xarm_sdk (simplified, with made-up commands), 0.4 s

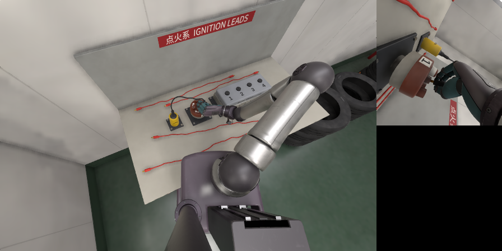R 484 74 134, 82 55 -14, -56 83 -1, 1, tips 15 38 124, 23 59 125, 6 48 124, -10 40 62, -21 40 56. Base. Camera 4 152 837, 43 -1 -90, -2 -100 0
arm.set_servo_cartesian([483.7, 74.3, 134.2, -178.0, 81.8, -144.2])
arm.set_gripper_position(5)
arm.move_thumb(15.0, 38.0, 123.8)
arm.move_index(23.2, 58.7, 125.3)
arm.move_middle(5.9, 48.5, 124.4)
arm.move_ring(-9.8, 40.1, 62.3)
arm.move_little(-20.9, 39.7, 55.6)
base.move(0.0, 0.0, 0.0)

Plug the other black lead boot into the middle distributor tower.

arm.set_servo_cartesian([483.4, 74.3, 134.2, -178.2, 81.8, -144.4])
arm.set_gripper_position(220)
arm.move_thumb(15.0, 25.8, 124.5)
arm.move_index(23.4, 67.0, 125.1)
arm.move_middle(5.9, 66.1, 125.0)
arm.move_ring(-9.8, 41.2, 65.4)
arm.move_little(-21.1, 39.3, 59.8)
base.move(0.0, -0.2, 0.0)
